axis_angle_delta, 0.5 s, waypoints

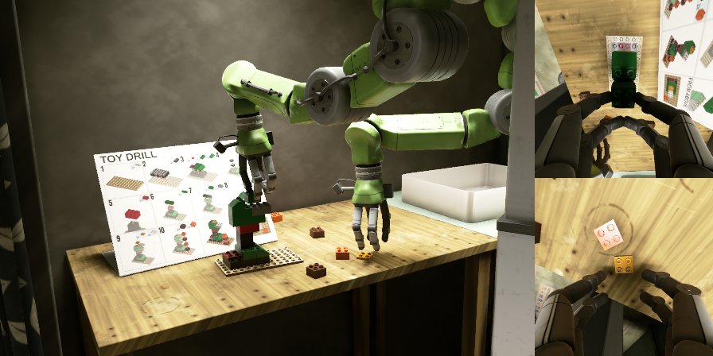R 256 -101 48, -7 -1 -100, 14 -99 0, 48, tips 18 -32 147, 18 32 146, -18 31 146, -18 -32 146. L 466 54 172, -6 -10 -99, 86 -51 0, 25, tips 18 19 146, 18 -22 146, -18 -5 141, -18 5 141. Base. Camera -233 901 427, 61 -77 -20, -79 -62 -4

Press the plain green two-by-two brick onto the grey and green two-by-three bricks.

right position: 0.0 0.0 -0.5; rotation: 0.19 0.34 0.92 0.5; gripper: 4.8; index: 0.0 0.0 0.0; middle: 0.0 0.0 0.0; ring: 0.0 0.1 0.0
left position: 0.0 0.1 -0.1; rotation: -0.30 -0.76 0.58 0.1; gripper: 1.0; thumb: 0.0 -2.6 -1.2; index: 0.0 3.8 -1.9; middle: 0.0 2.0 -1.1; ring: 0.0 -2.0 -1.1
base: 0.0 0.0 0.0
